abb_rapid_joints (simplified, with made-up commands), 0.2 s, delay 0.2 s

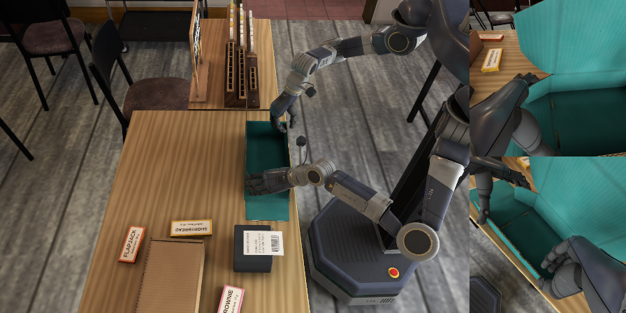R joints 44 55 -77 105 51 -87 39, 444 -101 912, -31 9 -95, 92 26 -28, 16, tips 15 31 125, 21 62 126, 4 62 125, -12 63 121, -27 65 110. L joints 55 54 -100 97 38 -42 74, 517 75 855, 1 -58 -81, -99 -13 8, 96, tips 15 36 106, 21 -130 107, 4 -131 108, -13 -131 104, -31 -125 83. Torso joints 586. Base. Camera 667 824 1843, -2 -65 -76, -100 3 0
T_ROB_R: MoveAbsJ [43.7,54.7,-76.9,104.8,51.3,-87.1,39.0], v10, fine, tool0;
T_ROB_R: g_MoveTo 15.8;
T_ROB_R: Set_thumb [15.3,31.4,124.5];
T_ROB_R: Set_index [20.9,61.9,125.6];
T_ROB_R: Set_middle [3.9,62.4,125.1];
T_ROB_R: Set_ring [-12.2,62.7,121.5];
T_ROB_R: Set_little [-27.5,65.1,109.5];
T_ROB_L: MoveAbsJ [55.4,53.5,-100.0,97.3,37.6,-42.1,74.2], v10, fine, tool0;
T_ROB_L: g_MoveTo 96.0;
T_ROB_L: Set_thumb [15.3,36.4,106.3];
T_ROB_L: Set_index [21.1,-129.9,106.6];
T_ROB_L: Set_middle [3.5,-130.7,108.2];
T_ROB_L: Set_ring [-12.7,-130.7,104.4];
T_ROB_L: Set_little [-30.9,-125.3,82.9];
Set_torso [586.5];
Set_base [0.0,0.0,0.0];

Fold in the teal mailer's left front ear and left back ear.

T_ROB_R: MoveAbsJ [42.8,51.0,-79.4,105.0,44.4,-87.2,48.8], v100, fine, tool0;
T_ROB_R: g_MoveTo 15.9;
T_ROB_R: Set_thumb [15.4,31.0,124.6];
T_ROB_R: Set_index [20.9,61.5,125.4];
T_ROB_R: Set_middle [4.0,62.0,125.2];
T_ROB_R: Set_ring [-12.2,62.6,121.5];
T_ROB_R: Set_little [-27.4,65.2,109.5];
T_ROB_L: MoveAbsJ [55.4,53.2,-100.1,97.2,37.1,-41.9,74.3], v10, fine, tool0;
T_ROB_L: Set_thumb [13.2,35.8,106.6];
T_ROB_L: Set_index [21.2,-129.0,107.2];
T_ROB_L: Set_ring [-12.7,-130.6,104.4];
T_ROB_L: Set_little [-31.0,-125.9,83.2];
